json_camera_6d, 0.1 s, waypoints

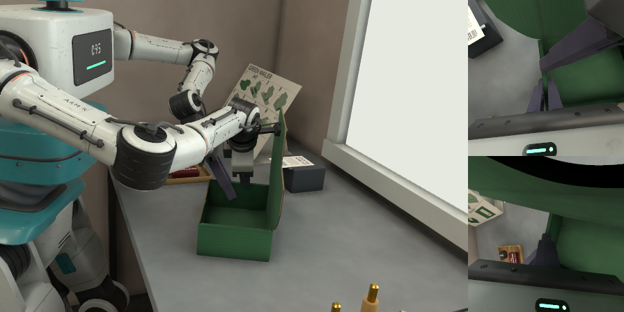R 28 62 1125, 5 57 82, -3 82 -57, 0. L -7 96 1149, 44 85 29, -5 35 -94, 9. Base. Camera 536, 8 -93 -35
{"right": {"position": [0.028, 0.062, 1.125], "rotation": [0.998, -0.007, -0.058, -0.027, 0.822, -0.568], "gripper": 0.000}, "left": {"position": [-0.007, 0.096, 1.149], "rotation": [0.899, -0.394, -0.191, -0.047, 0.346, -0.937], "gripper": 0.009}, "base": [0.000, 0.000, 0.000]}

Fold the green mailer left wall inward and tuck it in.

{"right": {"position": [0.026, 0.065, 1.108], "rotation": [0.998, -0.004, -0.057, -0.032, 0.790, -0.612], "gripper": 0.000}, "left": {"position": [-0.011, 0.101, 1.152], "rotation": [0.904, -0.385, -0.188, -0.048, 0.344, -0.938], "gripper": 0.004}, "base": [0.000, 0.000, 0.001]}
